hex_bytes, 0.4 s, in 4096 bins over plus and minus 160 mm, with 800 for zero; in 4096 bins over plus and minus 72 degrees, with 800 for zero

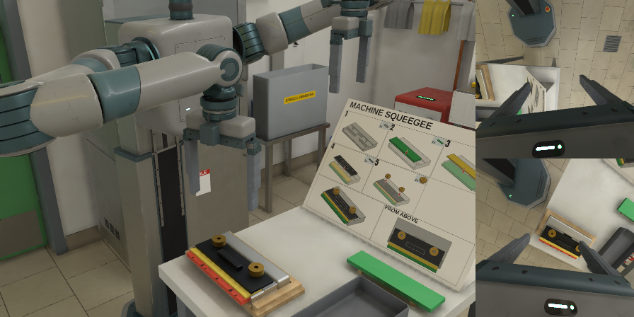R -39 421 800, 0 100 0, 85 0 -53, 128. L 279 283 1145, 0 100 0, 66 0 75, 128. Base. Camera 579, -1 39 92, 100 2 0

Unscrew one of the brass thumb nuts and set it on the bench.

7B57AD862801801BDD000800800800800800800000800800800
